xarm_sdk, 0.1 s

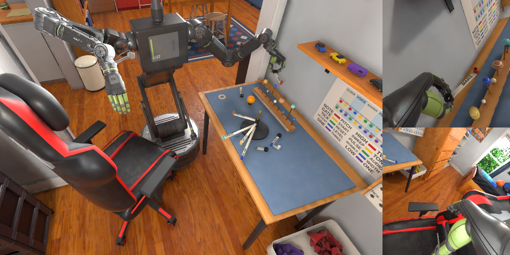R 380 -289 989, 0 0 -100, 100 0 0, 96, tips 15 -12 123, 21 106 124, 4 106 125, -13 107 122, -28 104 102. L 322 626 891, 5 -3 -100, -55 -84 -1, 16, tips 15 -31 124, 24 -63 125, 7 -63 125, -10 -41 57, -21 -39 52. Base. Camera 1154 -287 1604, -62 26 -74, 39 92 -1
right.set_servo_cartesian([379.8, -289.0, 988.9, 179.9, -0.1, 90.0])
right.set_gripper_position(850)
right.move_thumb(14.9, -12.1, 123.1)
right.move_index(21.1, 105.7, 124.2)
right.move_middle(3.9, 106.3, 125.3)
right.move_ring(-12.5, 106.7, 121.6)
right.move_little(-28.1, 104.4, 102.2)
left.set_servo_cartesian([322.5, 625.9, 891.1, -179.5, -3.4, -33.2])
left.set_gripper_position(145)
left.move_thumb(15.4, -31.5, 124.3)
left.move_index(24.0, -63.2, 125.5)
left.move_middle(6.7, -62.6, 124.7)
left.move_ring(-9.6, -41.0, 57.1)
left.move_little(-21.1, -39.5, 52.2)
base.move(0.0, 0.0, 0.0)

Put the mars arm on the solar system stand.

right.set_servo_cartesian([380.0, -289.0, 988.9, 180.0, -0.1, 90.0])
right.move_thumb(14.9, -12.0, 123.1)
left.set_servo_cartesian([367.2, 609.8, 915.1, -179.6, -3.4, -40.7])
left.set_gripper_position(14)
left.move_thumb(17.3, -44.5, 120.3)
left.move_index(23.0, -55.2, 123.5)
left.move_middle(5.7, -57.6, 122.7)
left.move_ring(-10.4, -41.7, 56.6)
left.move_little(-21.0, -40.3, 51.6)
